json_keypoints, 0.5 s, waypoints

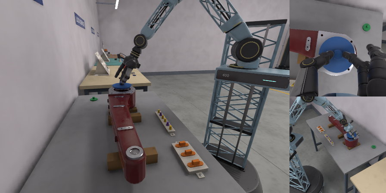R 513 -605 204, 36 -28 -89, -54 -84 5, 25, tips 0 -24 175, 30 95 176, 0 24 178, -30 103 173. Camera 1149 125 441, -72 -60 -34, -64 76 1
{"arm": {"points": [469.8, -571.1, 310.4, 525.0, -586.4, 202.6, 500.6, -624.0, 204.8], "thumb": [0.0, -24.4, 175.5], "index": [30.3, 95.5, 176.2], "middle": [0.0, 23.8, 177.7], "ring": [-30.3, 103.1, 173.3]}}

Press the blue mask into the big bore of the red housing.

{"arm": {"points": [470.0, -570.2, 303.2, 521.1, -591.8, 195.7, 504.8, -616.9, 197.2], "thumb": [0.0, -1.1, 165.8], "index": [30.3, 95.4, 176.3], "middle": [0.0, -11.5, 161.2], "ring": [-30.3, 107.9, 170.0]}}
